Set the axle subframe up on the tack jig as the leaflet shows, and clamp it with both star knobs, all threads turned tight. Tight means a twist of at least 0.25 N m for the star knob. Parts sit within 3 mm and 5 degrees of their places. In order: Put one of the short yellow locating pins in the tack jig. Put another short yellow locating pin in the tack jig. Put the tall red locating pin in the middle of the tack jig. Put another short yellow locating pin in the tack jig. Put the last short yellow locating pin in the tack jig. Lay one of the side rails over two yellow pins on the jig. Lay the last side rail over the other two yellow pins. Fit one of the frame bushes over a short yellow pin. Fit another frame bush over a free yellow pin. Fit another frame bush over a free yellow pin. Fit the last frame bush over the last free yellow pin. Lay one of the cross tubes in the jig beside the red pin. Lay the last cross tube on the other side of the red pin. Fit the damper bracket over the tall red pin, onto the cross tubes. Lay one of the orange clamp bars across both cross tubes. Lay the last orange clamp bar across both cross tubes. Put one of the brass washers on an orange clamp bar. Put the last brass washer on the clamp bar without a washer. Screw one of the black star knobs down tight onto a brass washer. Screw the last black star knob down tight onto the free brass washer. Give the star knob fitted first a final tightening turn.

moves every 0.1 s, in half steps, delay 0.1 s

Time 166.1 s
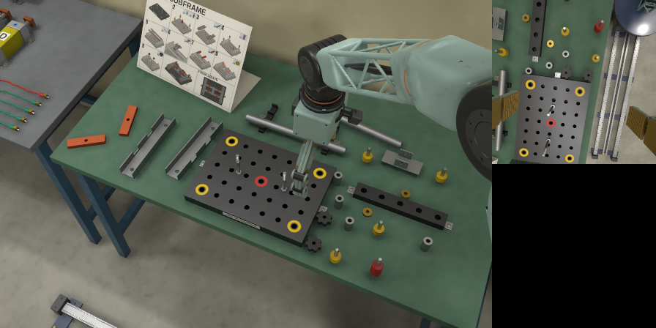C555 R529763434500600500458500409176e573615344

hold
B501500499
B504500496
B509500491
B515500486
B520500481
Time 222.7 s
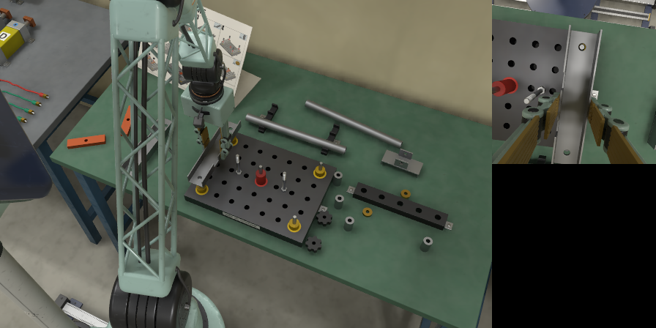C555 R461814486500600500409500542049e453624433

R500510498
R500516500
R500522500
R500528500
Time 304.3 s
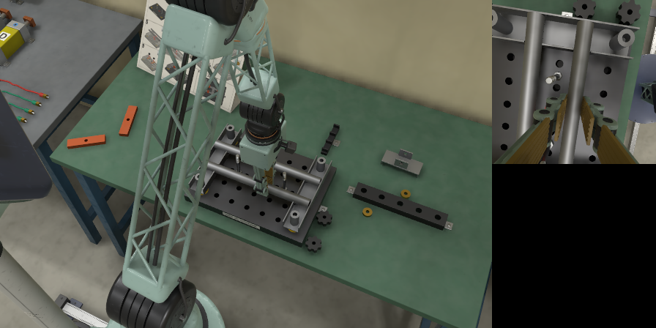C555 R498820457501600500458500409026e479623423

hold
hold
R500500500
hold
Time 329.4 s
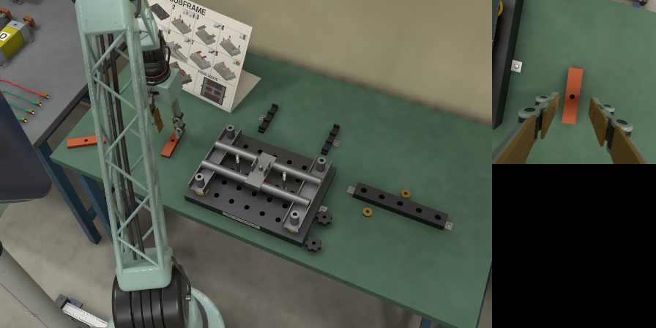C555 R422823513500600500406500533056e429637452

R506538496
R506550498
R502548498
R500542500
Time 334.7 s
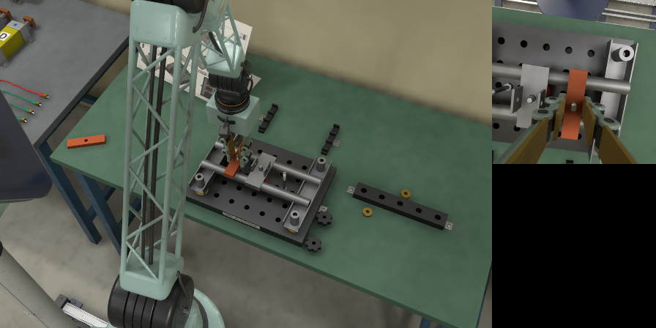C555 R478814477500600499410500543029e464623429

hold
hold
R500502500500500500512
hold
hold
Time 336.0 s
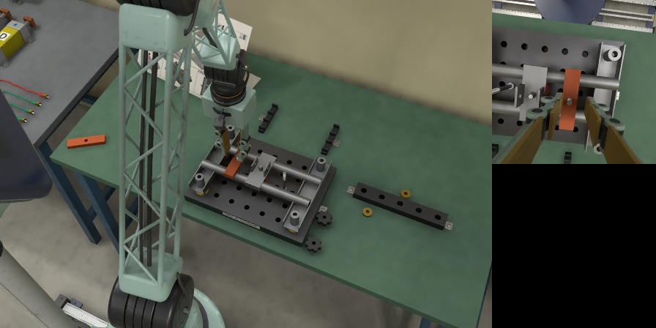C555 R473802479500600500412500547041e458617419

R402478527500520500500
R392496532498524502500
R390498532498524502500
R390500534500524504500
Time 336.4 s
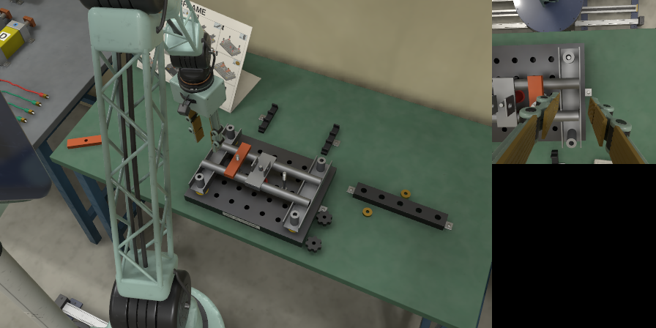C555 R455799484502600500419502559054e448616419

R388502532500522504500
R390500530500522506500
R390502532500524506500
R390500532502524506500
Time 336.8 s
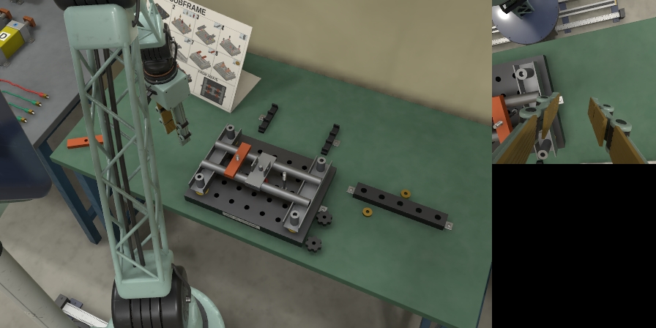C555 R431799491502600499431502572054e436618423

R390502530502524506500
R390504530500522504500
R390504532500522504500
R388506532500524506500
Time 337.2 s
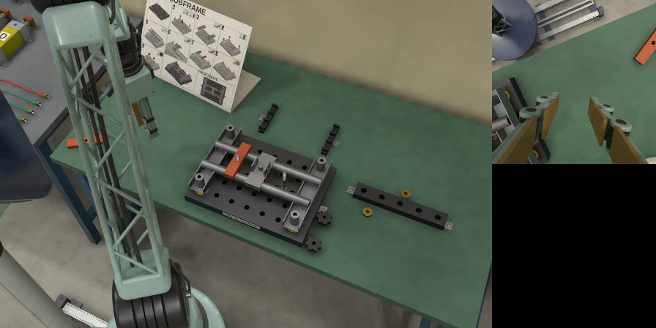C555 R409799497503600499444502583054e424621427

R390508530502524506500
R390514532502524506500
R390516532500522504500
R392520532500522504500
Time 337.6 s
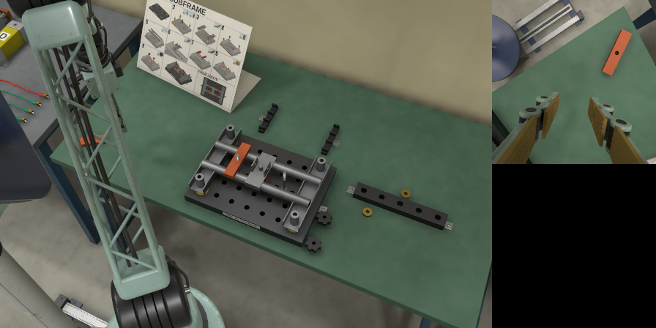C555 R386801504502600499460501592054e411625432

R394528530502522504500
R398536529502522506500
R402548527502522506500
R415564522502518504500
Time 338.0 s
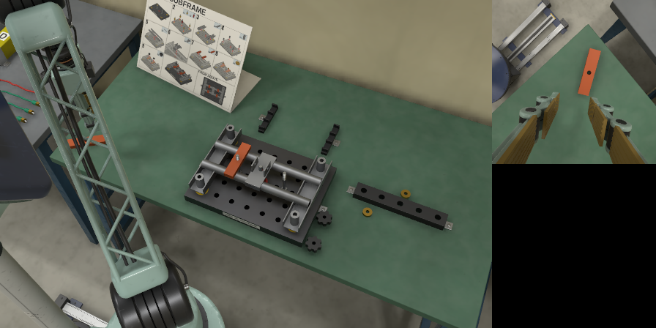C555 R364807511502600499476502597054e398633439

R433572517502514504500
R461568513502508504500
R482552505
R494528500
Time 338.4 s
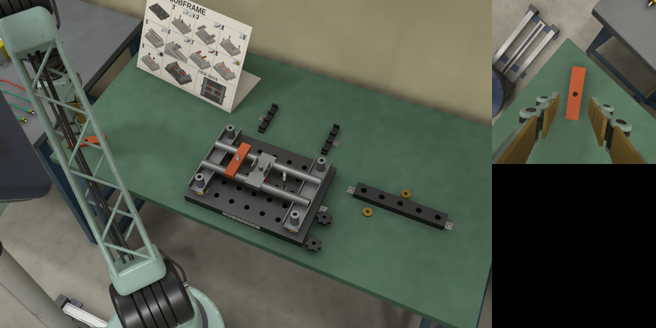C555 R352820514502600499484502599054e387644447

R498510500502500504500
R500500500
hold
hold
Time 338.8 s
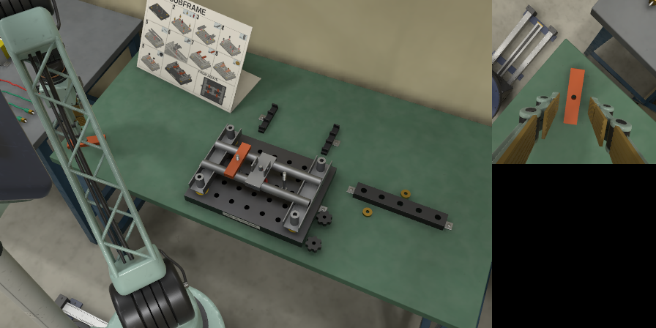C555 R351822514500600500484500599054e386646449

hold
R500520500
R500540500
R500552500
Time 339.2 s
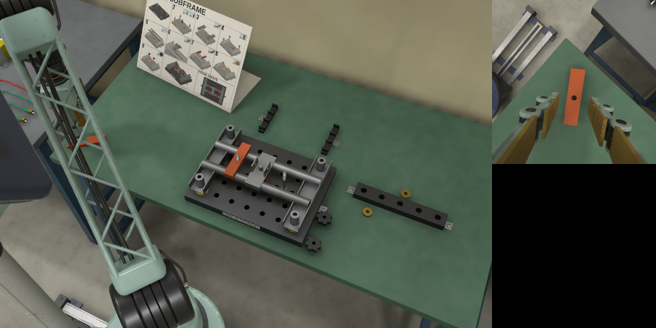C555 R351825514500600500484500599054e386647450

R500546500
R500540500
R500532500
R500516498
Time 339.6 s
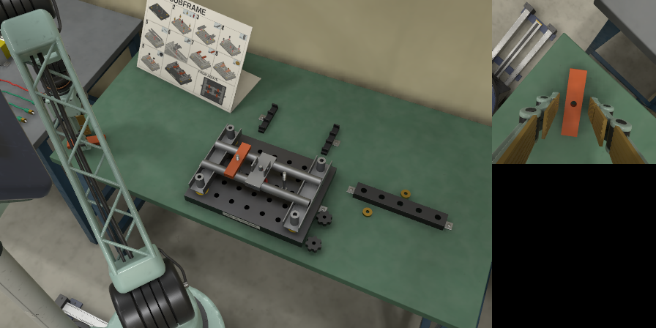C555 R351835514500600499484501599054e383653455

hold
hold
R500500500500500500464
hold
hold
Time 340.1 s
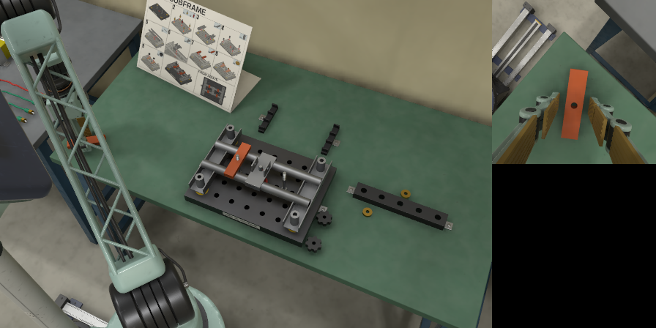C555 R351836514500600500484500599054e383654456

hold
hold
hold
hold
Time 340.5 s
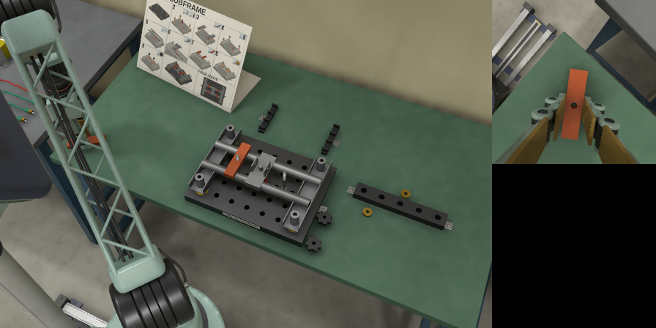C555 R351836514500600500484500599029e382654456

hold
hold
hold
R502478500
R506452500
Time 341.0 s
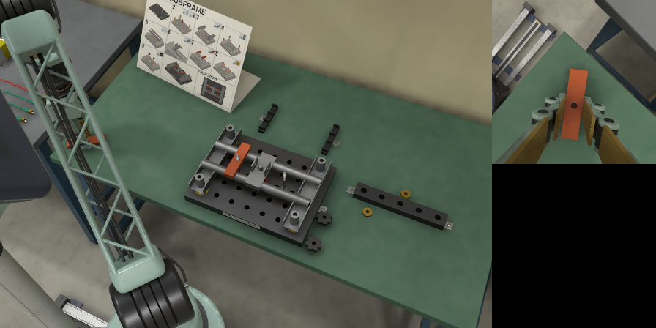C555 R351836514500600500484500599029e382654456

R516420495500498500500
R528404492500496500500
R547402485498492500500
R565412479498488500500
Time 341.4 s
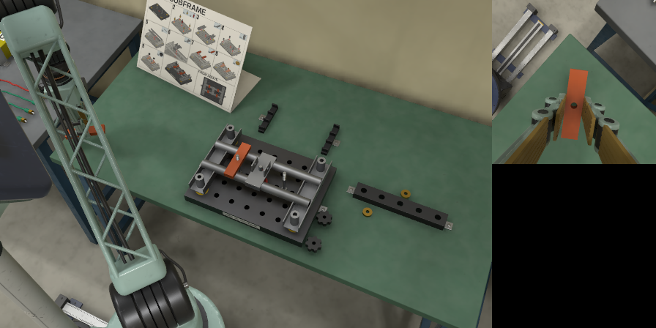C555 R356819513500600501482499598029e388644448

R582428474498486498500
R592438469498484498500
R598452469498484498500
R602462467498484496500
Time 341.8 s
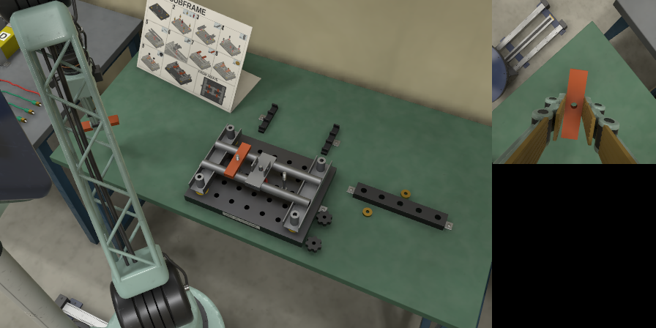C555 R373805507498600501471498596029e402631437

R606472465498482496500
R608478464498482496500
R608484464498482496500
R608490462496482496500
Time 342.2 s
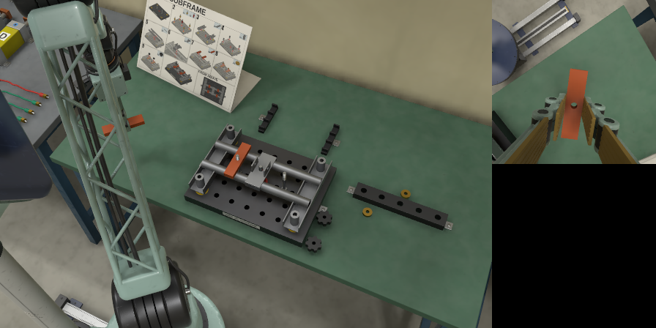C555 R395799500498600501459498591029e415623429

R610494464498480496500
R610496464498480496500
R610496464498482494500
R610498464498482494500
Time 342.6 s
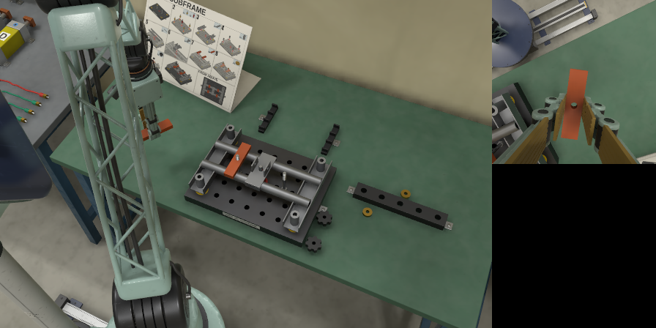C555 R418798492498600501447498585029e428618424

R610498464498482494500
R610498464500482496500
R610500462500482496500
R610500462498482494500
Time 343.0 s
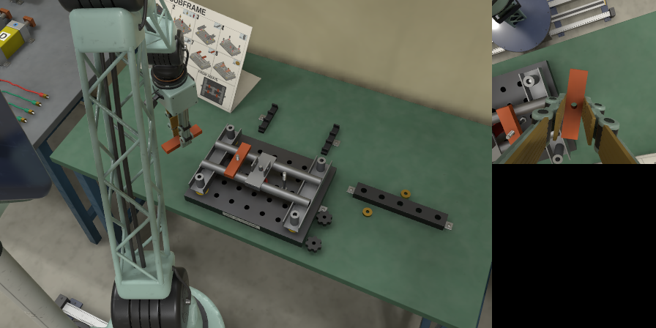C555 R444798484497600501434498575029e443615418

R608498464498482494500
R608498464498480494500
R610498462498480494500
R610500462498482494500
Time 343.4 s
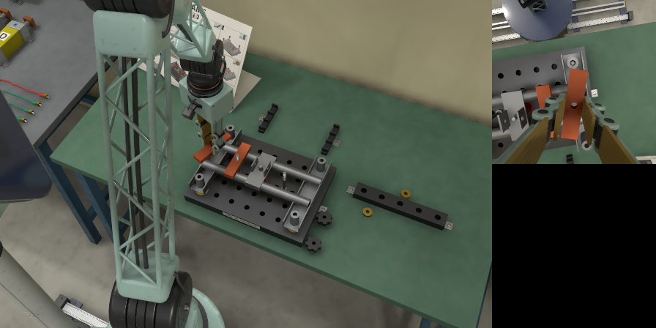C555 R464798477498600501425498566029e452614415

R610500464498482494500
R610502464498482494500
R610502462498482494500
R610506462498482494500
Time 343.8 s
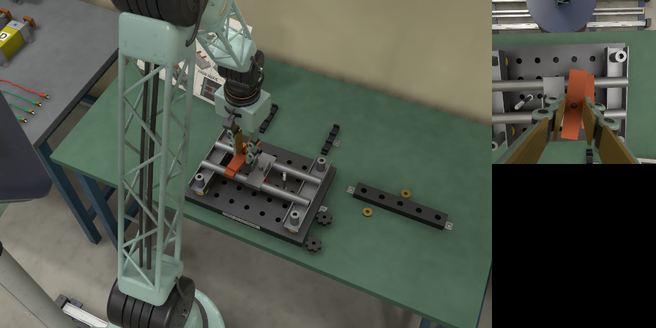C555 R487799469498600500417498556029e464614411

R606508465498482494500
R598512469498484494500
R572516475498488494500
R547520483498492494500
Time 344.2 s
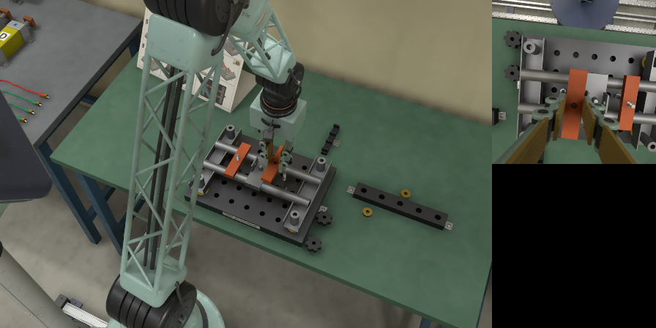C555 R509801462498600500410498544029e478616409

R522514492
R508504497500498496500
hold
hold
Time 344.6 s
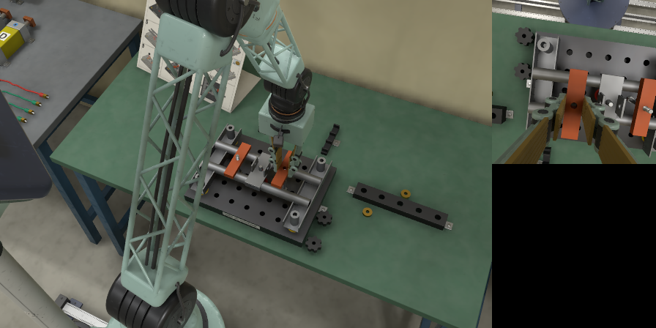C555 R512803461500600500410500543029e480617410

R500502500
R500506500
R500510500
R500510500
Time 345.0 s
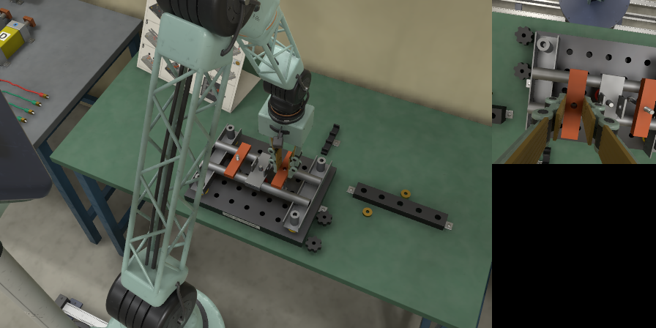C555 R512804461500600500410500543029e480617411

R502508500
R502510500
R500516500
R500524500
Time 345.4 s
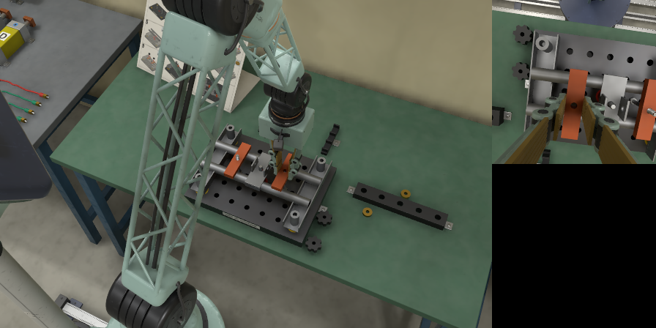C555 R512807461500600500410500543029e481619413

R500528500
R500526500
R500518500
R500510500
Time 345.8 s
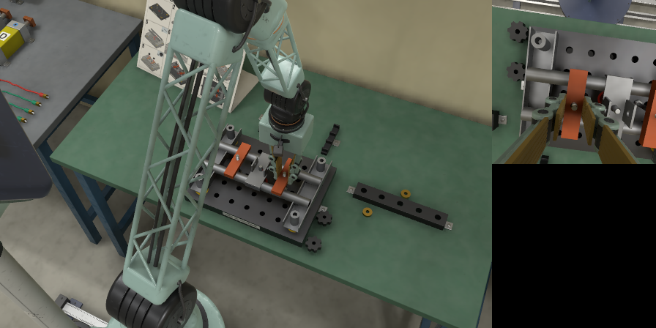C555 R512813461500600500410500543029e484622418

hold
hold
R500504500500500502512
hold
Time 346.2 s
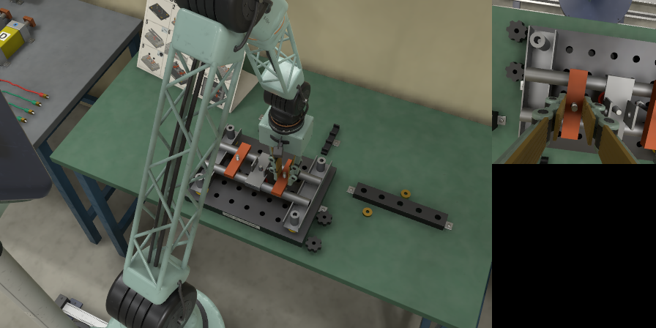C555 R512814461500600500410500543029e485623419

hold
hold
hold
hold
R500478500
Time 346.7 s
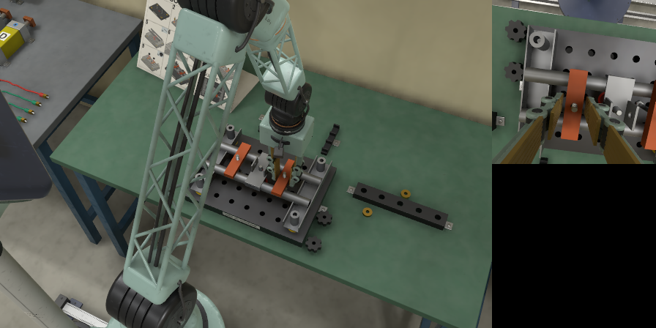C555 R512814461500600500410500543041e485623419

R504456498500498500511
R518432495
R537426491
R565440483498502500500
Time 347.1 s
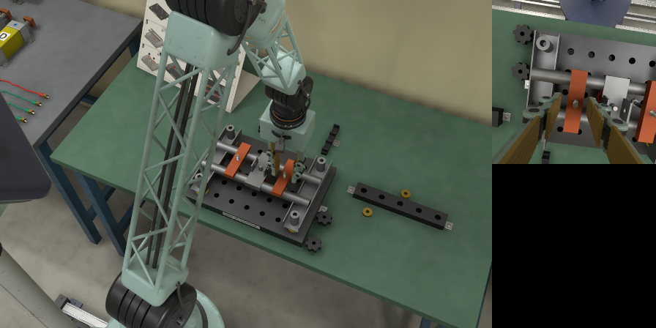C555 R514806461500600500409500542053e482619412

R591466476
R606488474498500500500
R608494470
R606502470
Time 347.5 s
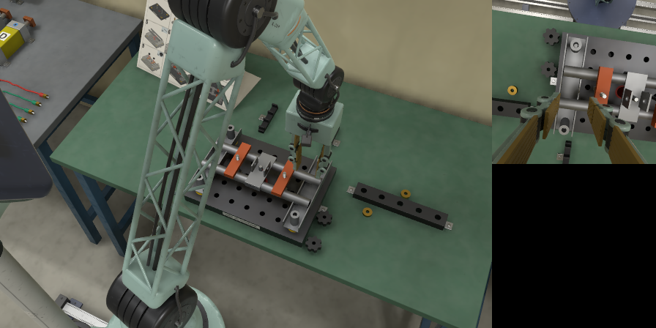C555 R531797456499600500409499542052e487617404

R606510472
R604518473
R602530473
R594548473
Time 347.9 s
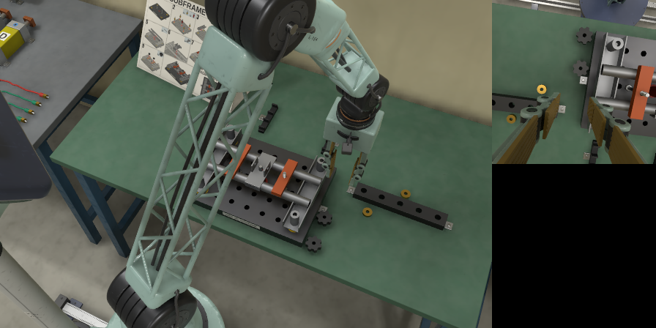C555 R553798450498600500409498542052e500621402

R583566476
R561582484
R541586489
R522572494
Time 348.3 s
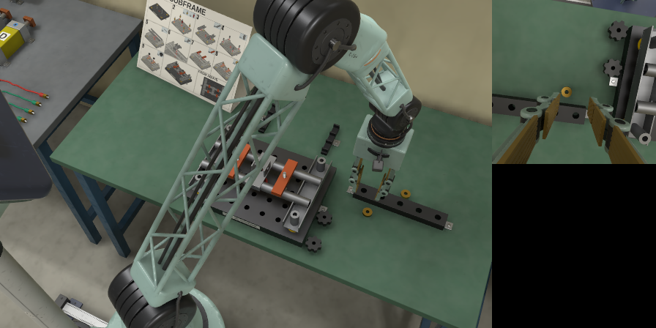C555 R570811446497600500409498542052e517631405

R510552495
R502526498
hold
hold
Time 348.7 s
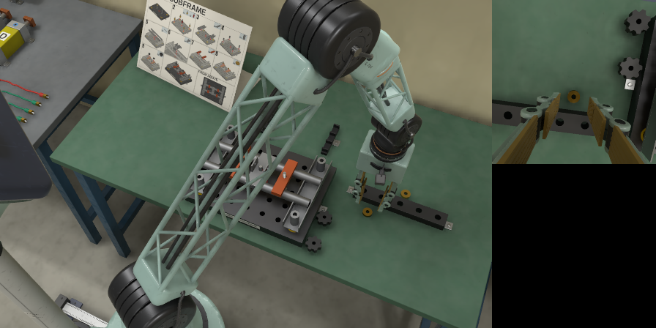C555 R573823445499600500409499542052e524637409

hold
R500522500
R500542500
R500552500
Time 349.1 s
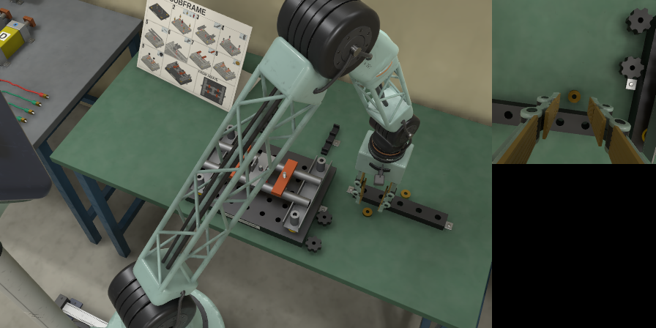C555 R573824445500600500409500542052e525638410

R498548498
R500540500
R500532500
R500516500
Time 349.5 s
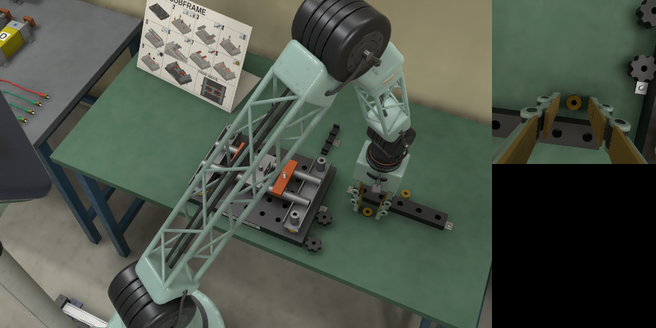C555 R573834445499600499409500542052e530644414

hold
hold
R500500500500500500464
hold
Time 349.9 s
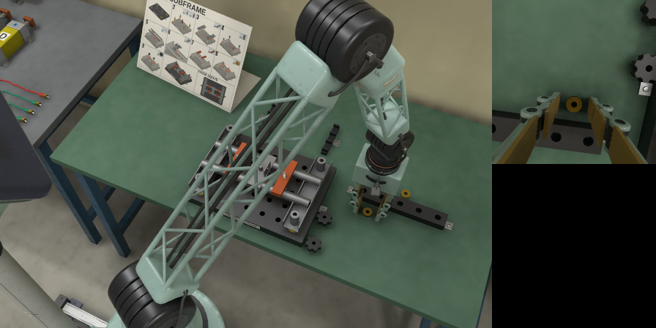C555 R573836445500600500409500542052e531645415

hold
hold
hold
hold
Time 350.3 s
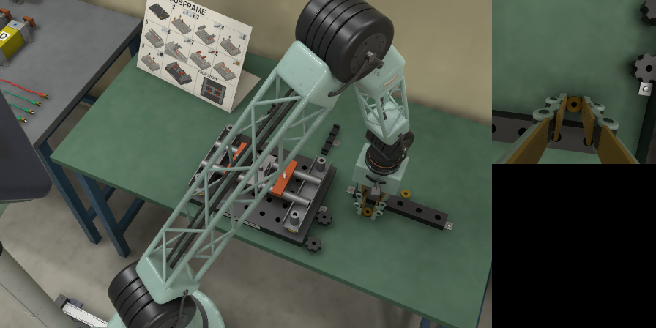C555 R573836445500600500409500542027e531645415

hold
hold
R498482500
R496460500
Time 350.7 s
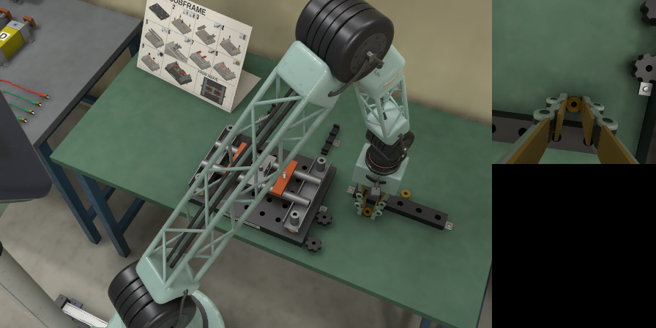C555 R573836445500600500409500542026e531645415

R488432503
R480418505
R465412511
R451416515
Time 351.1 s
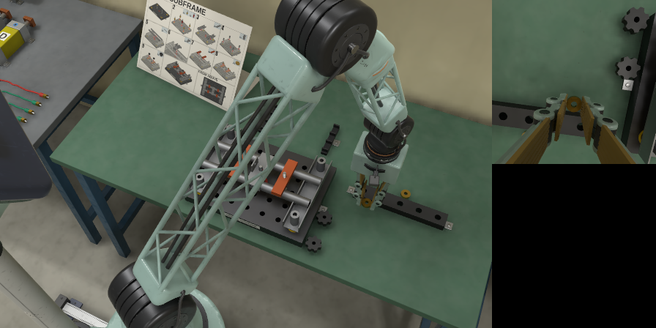C555 R570821446501600500409501542026e523637410

R433426519
R421438520
R413454524
R408466527
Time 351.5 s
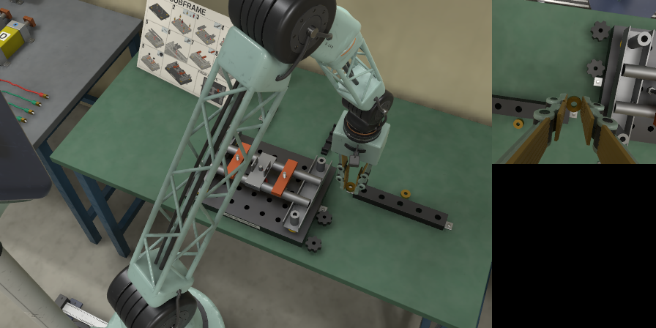C555 R555806450502600500409502542026e506625406

R402476527
R400482527
R400490527
R400496527
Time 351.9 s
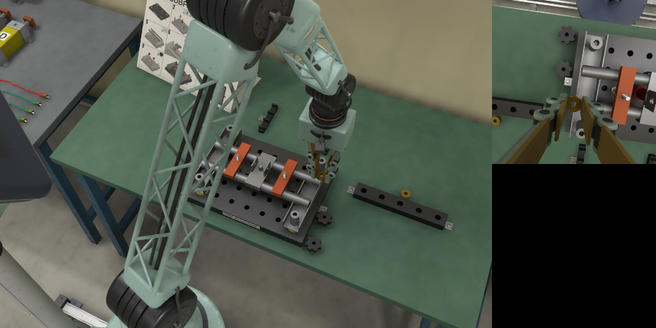C555 R535801455502600499409502542026e491619406

R404500525
R413504522
R437512516
R461518511
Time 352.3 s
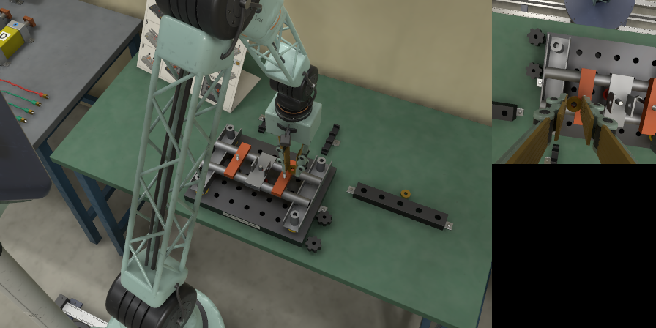C555 R515802460502600499409502542026e479617409

R482512505
hold
R500500500
R500502500
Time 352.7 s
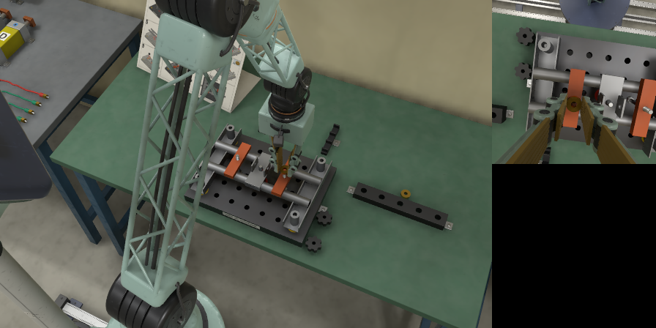C555 R512803461500600500409500542026e480617411

hold
hold
hold
R498500500
hold
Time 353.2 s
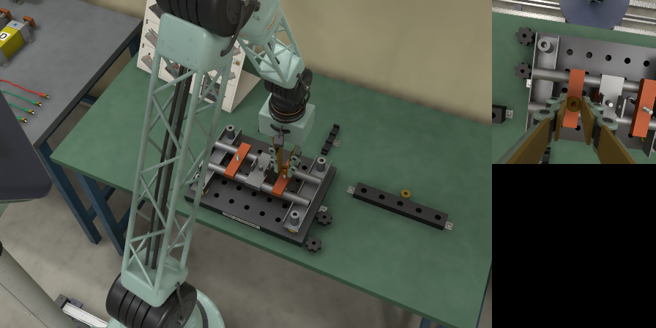C555 R512803461500600500409500542026e480617411

hold
hold
R502504500
R502508500
R502512500
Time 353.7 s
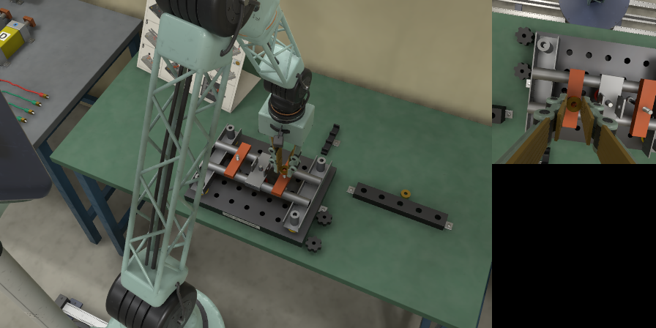C555 R512804461500600500409500542026e480617411

R500510500
R500510500
R500512500
R500520500
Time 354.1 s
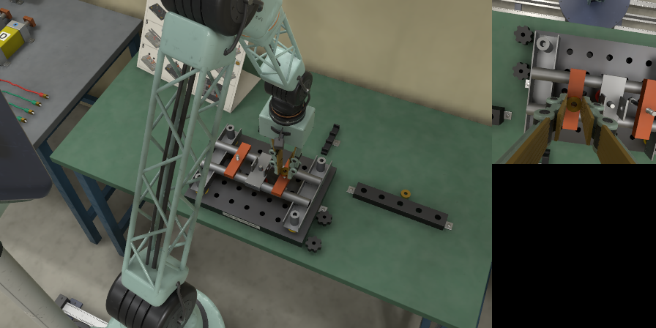C555 R512806461500600499409500542026e481619413

R500524500
R500520500
R500510500
R500504500
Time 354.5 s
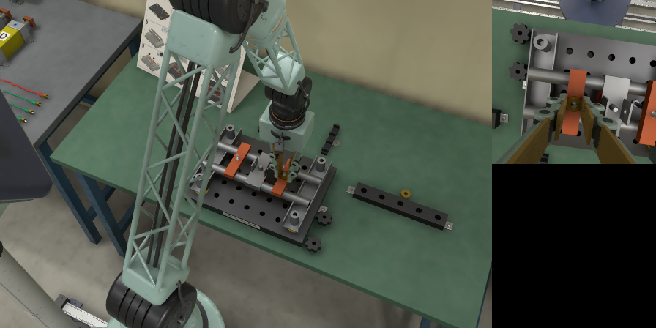C555 R512810461500600499409500542026e483621416

hold
hold
R500504502500500500512
hold
hold
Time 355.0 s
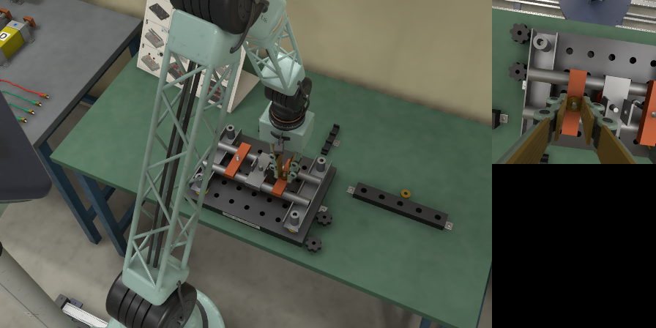C555 R512810461500600499409500542026e483621416

R500504500
hold
hold
hold
